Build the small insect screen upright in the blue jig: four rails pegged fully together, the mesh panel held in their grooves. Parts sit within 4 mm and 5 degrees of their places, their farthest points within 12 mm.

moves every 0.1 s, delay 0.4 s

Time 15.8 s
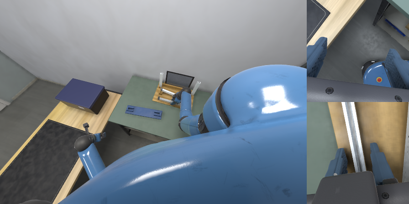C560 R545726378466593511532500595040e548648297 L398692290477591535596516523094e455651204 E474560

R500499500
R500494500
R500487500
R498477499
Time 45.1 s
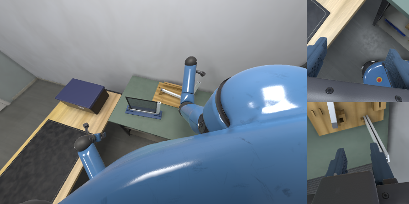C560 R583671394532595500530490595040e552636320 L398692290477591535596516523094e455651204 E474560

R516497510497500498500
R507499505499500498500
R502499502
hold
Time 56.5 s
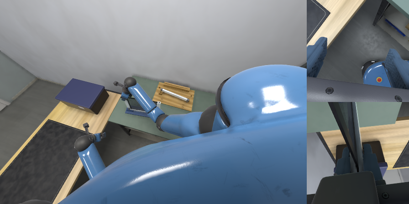C560 R439679360459591508481500402020e515644298 L398692290477591535596516523094e455651204 E474560

R501514499
hold
hold
R500511500
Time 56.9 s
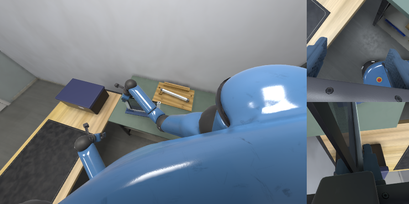C560 R439684361459591508481500402020e515644297 L397692290477591535596516523094e455651205 E474560

R500507500
R500503500
R500500500
hold
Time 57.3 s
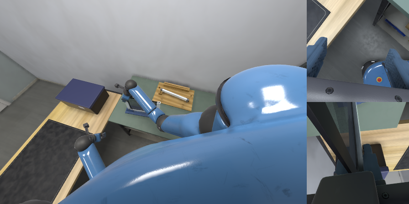C560 R438684361459591509481501402020e515644298 L397692291477591535596516523094e455651205 E474560

R500499499
hold
hold
hold
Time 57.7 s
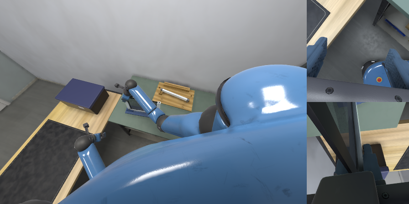C560 R439684360459591508481500402020e515644297 L398692290477591535596516523094e455651204 E474560

hold
R501499500
hold
hold
R501499499500500500520
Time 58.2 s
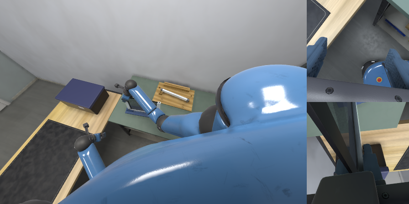C560 R439684360459591508481500402020e516644296 L398692290477591535596516523094e455651204 E474560

hold
hold
hold
R500499500
R500494500
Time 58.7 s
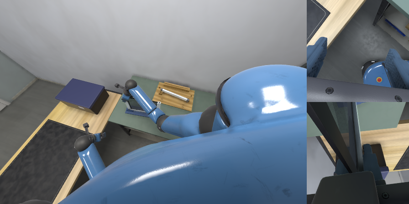C560 R439684360459591508481500402021e516644296 L398692290477591535596516523094e456651204 E474560

R500487500
R500475500
R500464500500499500500
R502457501502495500500
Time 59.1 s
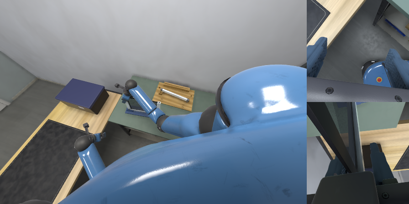C560 R439683360459591508481500402040e516644297 L398692290477591535596516523094e455651204 E474560

R505457503504490499500
R513462506506487498500
R522469509507484498500
R530480511507483498500
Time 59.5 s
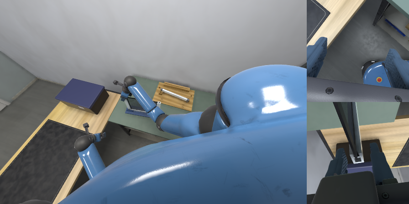C560 R439673360459591508482500402040e514643298 L398692290477591535596516523094e455651204 E474560

R534489512507483499500
R535496511508484499500
R534501511508484499500
R532504510508483498500
